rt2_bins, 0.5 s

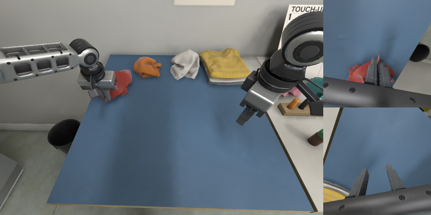R 365 -220 221, 9 0 -100, -71 71 -6, 40. L 543 213 102, 15 0 -99, 1 100 0, 4. Base. Head 0 50. Camera 117 0 545, 64 0 -77, 0 -100 0

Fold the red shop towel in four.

0 128 128 128 128 128 128 162 82 112 128 128 142 128 248 128 128 128 128 128
